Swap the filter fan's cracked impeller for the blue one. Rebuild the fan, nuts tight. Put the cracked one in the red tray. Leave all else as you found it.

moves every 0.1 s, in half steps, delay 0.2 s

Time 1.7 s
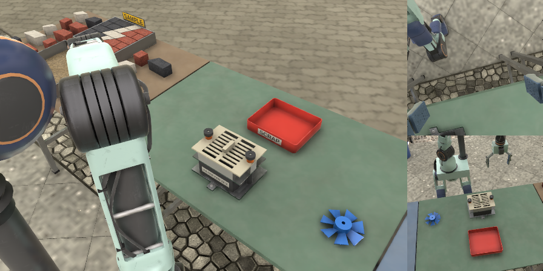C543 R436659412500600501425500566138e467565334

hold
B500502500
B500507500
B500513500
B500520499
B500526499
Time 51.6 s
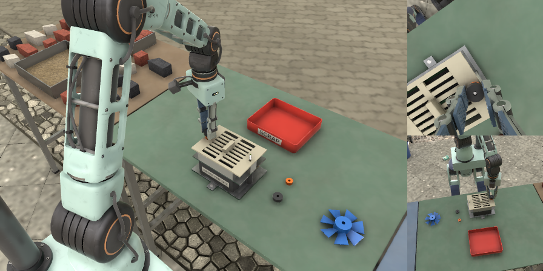C543 R493670440500600501438500579025e463550374

R503500499500380500500
R503500499500382500500
R503500499500380500500
R503500499499380502500
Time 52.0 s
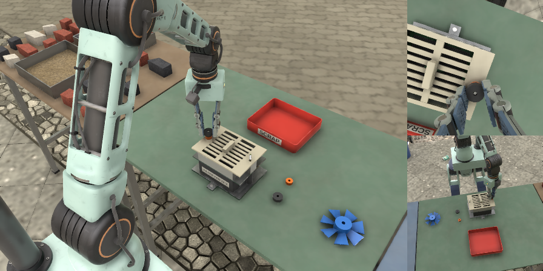C543 R493670440500600500400500501025e467551372

R503500499499380502500
R503500499502382501500
R501500498501382503500
R501500498500382500500
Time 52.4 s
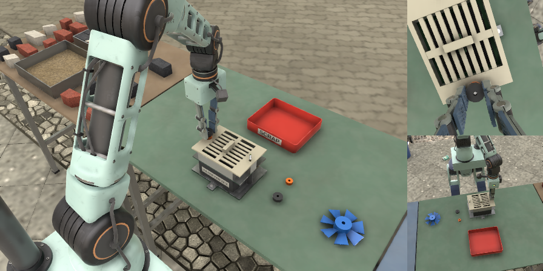C543 R493670440500600500437500422025e471551370

R501500498500380500500
R501500498500380500500
R503500499500382500500
R503500497500380500500
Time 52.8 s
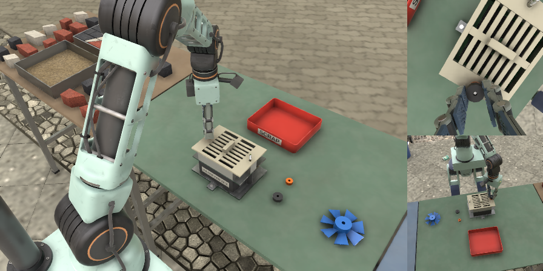C543 R493670440500600500522500402025e476552368

R503500497500408500500
R503500497500456500500
R503500497499488502500
hold
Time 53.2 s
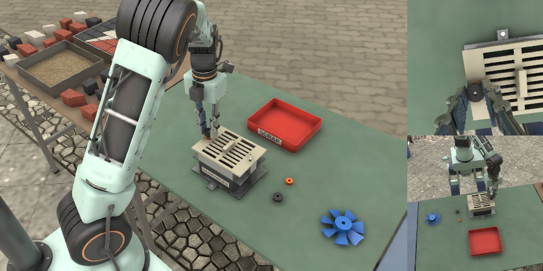C543 R492670440501600500586499449025e481554366

hold
R500500500500500500500
hold
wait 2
R501500498500502500510
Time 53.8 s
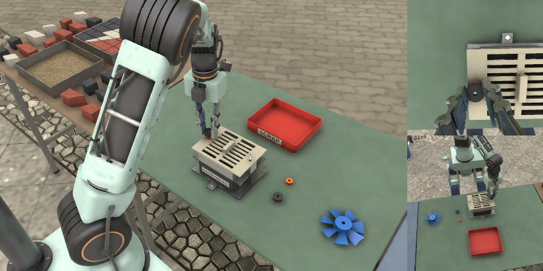C543 R492670440500600499589500455025e482554366

hold
hold
hold
R499500502500520500500
R500500500500566500500
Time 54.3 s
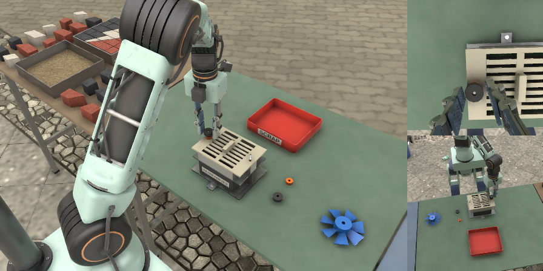C543 R493670440500600499589500454035e482554366

R500500500500602500500
R498500499500616500500
R498500499498620499500
R500500500498620499500
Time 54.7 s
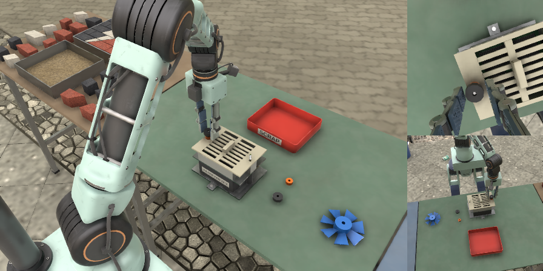C543 R493670440500600500562500421035e479553367

R500500500500620500500
R500500500500620500500
R500498500498618499500
R499500502498618499500
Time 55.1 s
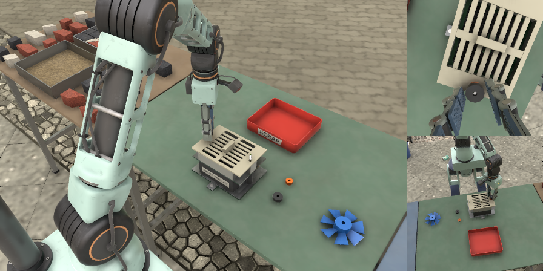C543 R493670440500600500476500403035e473552369

R500500500500620500500
R500500500500620500500
R500500500498620499500
R499500502498618499500
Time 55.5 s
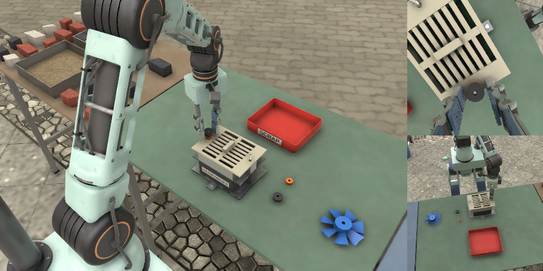C543 R493670440499600500409500458035e469551371

R500500500500618500500
R500500500500618500500
R500500500500620500500
R500500500498620499500
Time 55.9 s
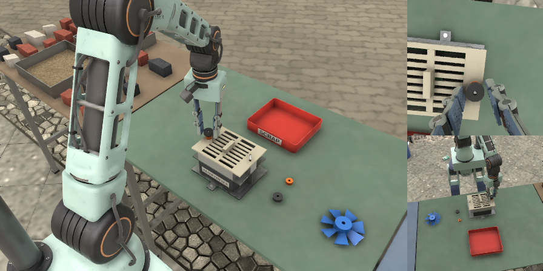C543 R493670440500600500411500545035e464551373

R500500500498618499500
R500500500500620500500
R500500500500620500500
R500500500500620500500
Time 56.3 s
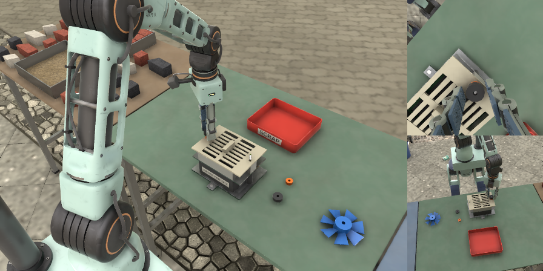C543 R493670440500600500479500598035e461551375

R499500502498620499500
R500500500498620499500
R500500500501620498500
R498500499501620498500
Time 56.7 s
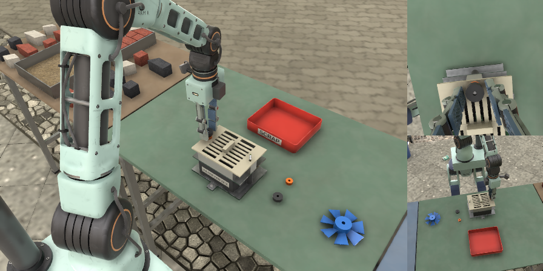C543 R493670440500600500563500578035e457551377

R498500499500620500500
R500500500500618500500
R502500501500600500500
R500500500500556500500
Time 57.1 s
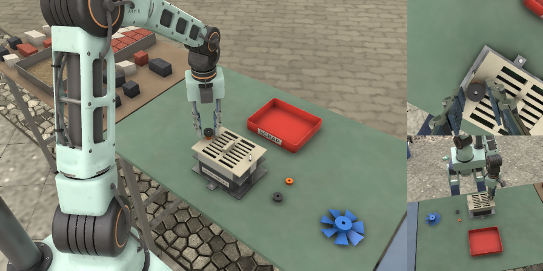C543 R492670439500600500600500498035e452551379

R500500500
hold
hold
R500500500500500500482
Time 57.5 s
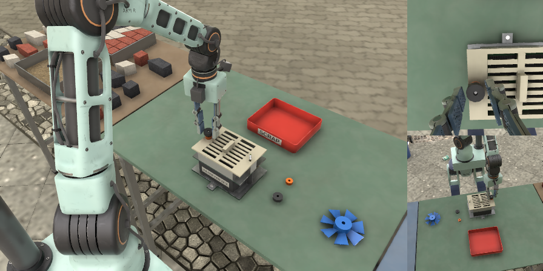C543 R493670440500600500588500453035e450552380

hold
hold
hold
hold
hold
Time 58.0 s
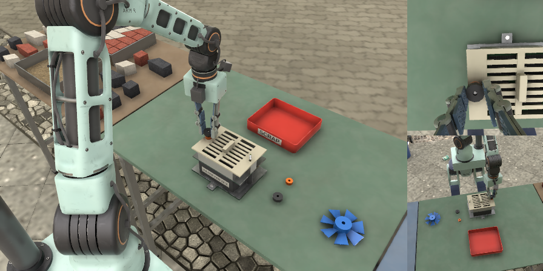C543 R493670439500600500588500453026e450552380

R500500500500480500500
R500500500500434500500
R500500500500396500500
R500500500500384500500
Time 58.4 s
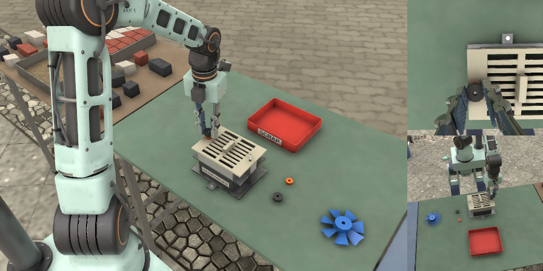C543 R493670439500600500591500458025e450552380

R500500500500382500500
R500500500500380500500
R500500500500380500500
R500500500500380500500
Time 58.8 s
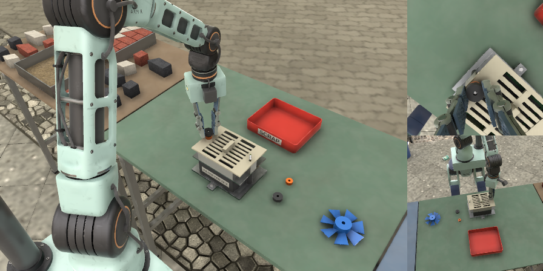C543 R493670440500600500592500538025e454551378

R500500500500382500500
R500500500500380500500
R500500500500380500500
R500500500500380500500
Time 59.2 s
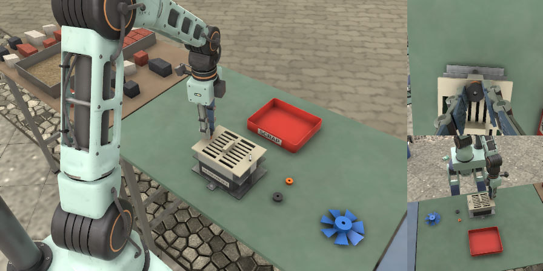C543 R493670440500600500528500596025e458550376

R500500500502380501500
R500500500501378503500
R500500500499382502500
R500500500502382501500
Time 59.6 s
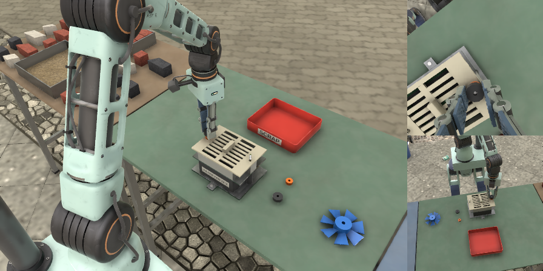C543 R493669440500600500442500581025e462550374

R500500500502380501500
R500500500502380501500
R500500500499380502500
R500500500499380502500
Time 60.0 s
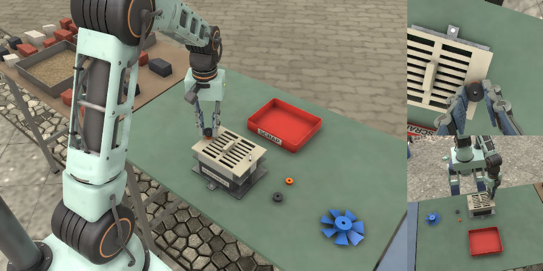C543 R493669440500600500400500506025e466551372

R500500500501380503500
R500500500501380503500
R500500500499380502500
R500500500500380500500
